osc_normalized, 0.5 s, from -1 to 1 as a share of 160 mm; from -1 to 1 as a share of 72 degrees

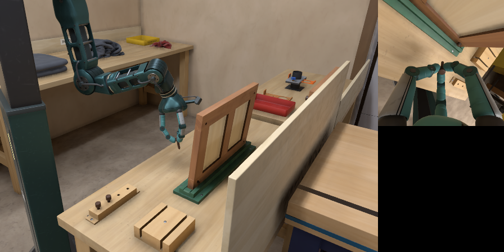R 301 -309 918, -7 -38 -92, -88 -41 24, 9, tips 0 -11 151, 13 7 151, -11 6 152. Base. Camera -242 -1106 1422, 54 73 -43, 81 -58 3

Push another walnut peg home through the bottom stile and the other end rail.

[0.687, 0.171, 0.196, -0.254, 0.019, 0.180, 0.64, 0.000, 0.000, 0.000, 0.000, 0.000, 0.000, 0.000, 0.000, 0.000, 0.000, 0.000, 0.000]
